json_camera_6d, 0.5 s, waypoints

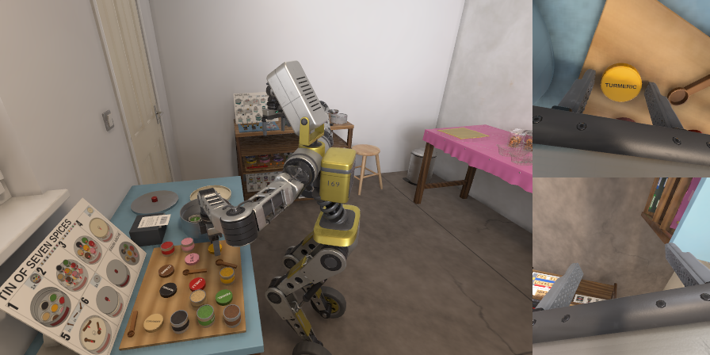R 42 -251 1508, 3 90 44, -81 28 -52, 110. L -192 258 1051, 4 90 43, 37 39 -84, 66. Base. Camera 1508, -4 -90 -43
{"right": {"position": [0.042, -0.251, 1.508], "rotation": [0.587, 0.335, -0.737, -0.809, 0.281, -0.516], "gripper": 0.110}, "left": {"position": [-0.192, 0.258, 1.051], "rotation": [0.929, -0.192, 0.316, 0.368, 0.389, -0.845], "gripper": 0.066}, "base": [0.000, 0.000, 0.000]}

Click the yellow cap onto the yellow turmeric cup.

{"right": {"position": [0.042, -0.251, 1.508], "rotation": [0.587, 0.335, -0.737, -0.809, 0.281, -0.516], "gripper": 0.110}, "left": {"position": [-0.192, 0.257, 1.051], "rotation": [0.930, -0.186, 0.317, 0.366, 0.394, -0.843], "gripper": 0.035}, "base": [0.000, 0.000, 0.000]}
